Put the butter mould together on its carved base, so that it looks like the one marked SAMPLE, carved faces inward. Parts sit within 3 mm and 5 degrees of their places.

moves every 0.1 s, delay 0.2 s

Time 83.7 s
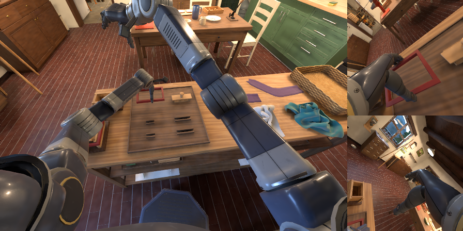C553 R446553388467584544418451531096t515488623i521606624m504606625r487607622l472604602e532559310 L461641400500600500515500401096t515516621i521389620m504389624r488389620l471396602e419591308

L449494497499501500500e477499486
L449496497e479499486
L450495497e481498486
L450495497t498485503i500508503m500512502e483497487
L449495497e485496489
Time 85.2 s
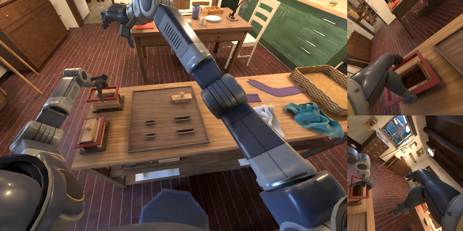C553 R446553388467584544418451531096t515488623i521606624m504606625r487607622l472604602e533559310 L392640397500600499514499401096t515515621i521389620m504389624r488389620l471396602e398588293

L501502499500501500500
L501501499
hold
hold
hold
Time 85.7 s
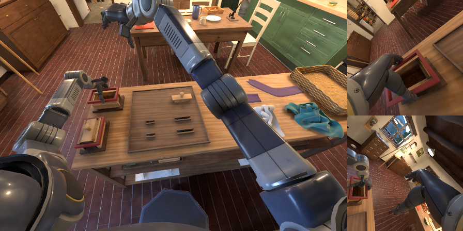C553 R446553388467584544418451531096t515488623i521606624m504606625r487607622l472604602e533559310 L392642398500600499513499401096t516515621i520388620m504389624r487389620l471396602e399589294

hold
hold
L502498498t496487502r501508502
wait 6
Lt495487502i501508503r501507502
hold
hold
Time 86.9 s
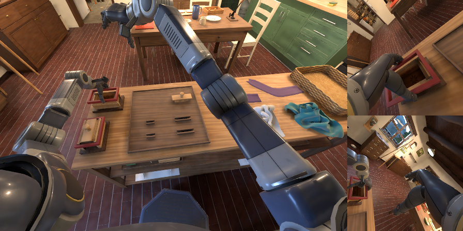C553 R446553388467584544418451531096t515488623i521606624m504606625r487607622l472604602e532559310 L393642397500600499513499401096t516515621i521389620m504389624r488390620l471396602e399589293

L501500499
L501501499
L501502499501500501500
L501502499
L501502499
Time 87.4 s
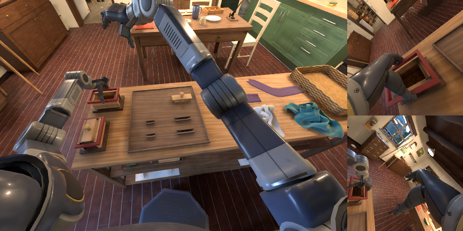C553 R446553388467584544418451531096t515488623i521606624m504606625r487607622l472604602e532559310 L393643398500600499513499401096t515515621i521389620m504389624r488389620l471396602e399590293

L501502499
L501502498
L501502498
L501502498
L501504498
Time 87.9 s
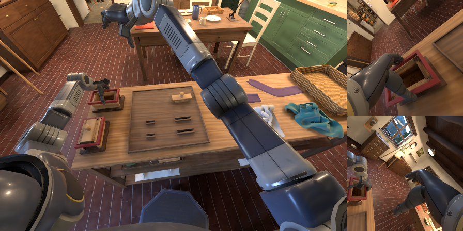C553 R446553388467584544418451531096t515488623i521606624m504606625r487607622l472604602e532559310 L392644398499600500513500401096t515515621i521389620m504389624r488389620l471396602e399590293

L501506499
L501505499i499509503m500514503r501508502
L501503499
L501502498
L501501498
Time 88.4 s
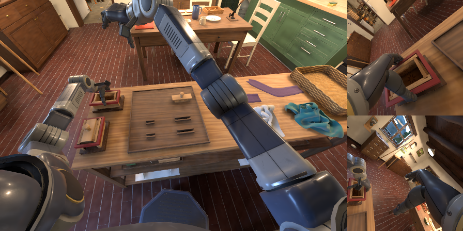C553 R446553388467584544418451531096t515488623i521606624m504606625r487607622l472604602e532559310 L393648398499600500513500401096t515515621i521389620m504390625r488390620l471396602e400591293

L500500498
L501500499
hold
hold
hold
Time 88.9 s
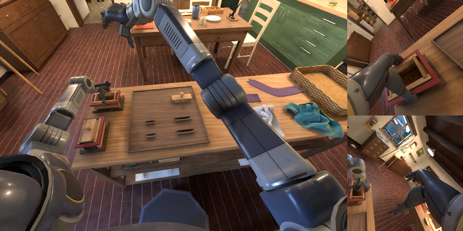C553 R446553388467584544418451531096t515488623i521606624m504606625r487607622l472604602e532559310 L392649398499600500513500401096t515516621i521389620m504390625r488390620l471396602e401592294

hold
Lt498493502i500505502m501508502r501504501
Lt500499500i500501500m500501500r500501500
Lt500501499i500499499m500499499r500499499l500499499
Lt500502498i500497498m500497498r500497498l500497498
Lt500503498i500496497m500496498r500496498l500495497
Lt500505497i500492495m500491494r500491494l500490493
Lt499507496m500491493
Lt499506497i500496498m500495495l501494495
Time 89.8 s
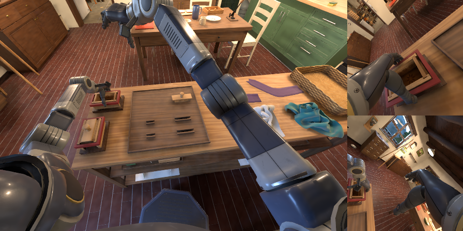C553 R446553388467584544418451531096t515488623i521606624m504606625r487607622l472604602e532559310 L393649398499600500513500401096t516522618i521382616m504382620r488382615l471388597e401592294

Li500500501l500496497
hold
hold
hold
L501490498
L503481498e495491501
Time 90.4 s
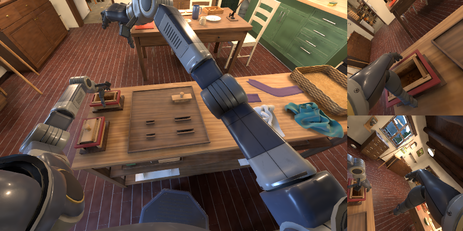C553 R446553388467584544418451531096t515488623i521606624m504606625r487607622l472604602e532559310 L393648398499600500513500401096t515526615i521381616m504379617r488379613l472384594e401592294

L511474499500500499500e494489502
L521473500500500498500
L535481502501500497500
L547490503501500495500i500499499
L553496503500500494500
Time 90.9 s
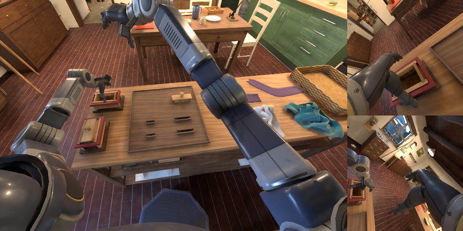C553 R446553388467584544418451531096t515488623i521606624m504606625r487607622l472604602e533559310 L401637398502600501513500401096t515526615i521381616m504379617r488379613l472384594e399589294

L553497504501500495500e512503510
L554499503501500495500e513502511
L554499503501500494500e515503512
L554499503500500494500e517503513
L553498503500500495500e519502514
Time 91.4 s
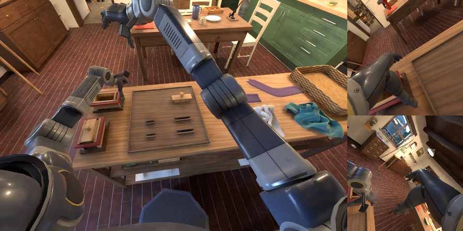C553 R446553388467584544418451531096t515488623i521606624m504606625r487607622l472604602e532559310 L433637401514599502514500401096t515526615i521380615m504379617r488379613l472384594e405591298

L553498503501500495500e520502514
L554498503501500494500e522502514
L554499503501500494500e523501514
L553499503501499495500e524499514
L553499503501499495500e526499514
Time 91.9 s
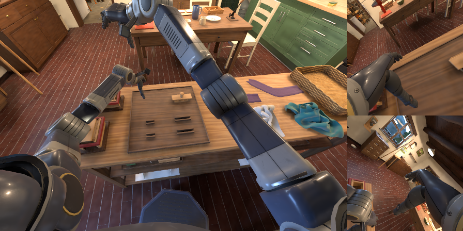C553 R446553388467584544418451531096t515488623i521606624m504606625r487607622l472604602e532559310 L460636404523597503514500401096t515526615i521380615m504379617r488379613l472384594e415592305

L553498504501500495500e528498514
L553498504501500495500e530497513
L553498503501500494500e531496512
L552498503502500494500e532496511
L549498503502500495500e533495510
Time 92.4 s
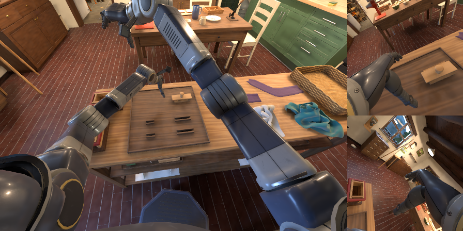C553 R446553388467584544418451531096t515488623i521606624m504606625r487607622l472604602e532559310 L489636406533594504514499401096t515526615i521380615m504379617r488379613l472384594e430591313

L542499502501500496500e530495508
L533499501501499497500e525495506
L522500500501499498500
L514502500501500498500
L507504499
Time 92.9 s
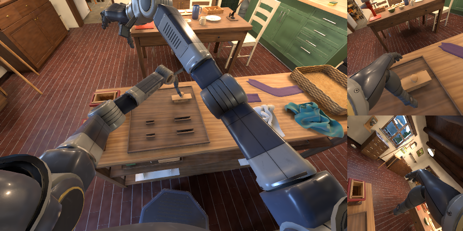C553 R446553388467584544418451531096t515488623i521606624m504606625r487607622l472604602e532559309 L510636408539592506515500401096t515526615i521380615m504379617r488379613l472384594e444589316

L503504498
L501503499
hold
L501500498
hold
